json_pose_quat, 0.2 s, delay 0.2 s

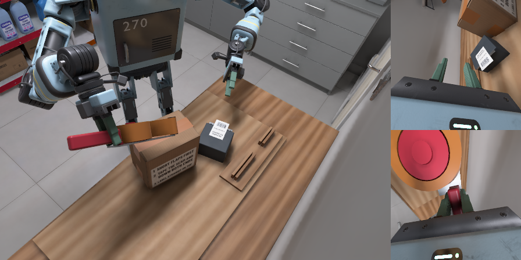R 566 -286 359, 68 7 -73, 63 46 63, 22. L 406 199 215, 79 -60 -15, -21 -3 -98, 40. Base. Camera 1008 -331 938, -52 34 -78, 46 88 8
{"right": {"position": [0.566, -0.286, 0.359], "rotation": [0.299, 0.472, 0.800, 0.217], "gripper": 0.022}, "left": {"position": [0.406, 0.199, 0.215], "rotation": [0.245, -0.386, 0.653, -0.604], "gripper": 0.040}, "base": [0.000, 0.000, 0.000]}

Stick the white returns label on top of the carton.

{"right": {"position": [0.578, -0.326, 0.319], "rotation": [0.214, 0.600, 0.736, 0.230], "gripper": 0.000}, "left": {"position": [0.395, 0.183, 0.182], "rotation": [0.319, -0.320, 0.633, -0.629]}}
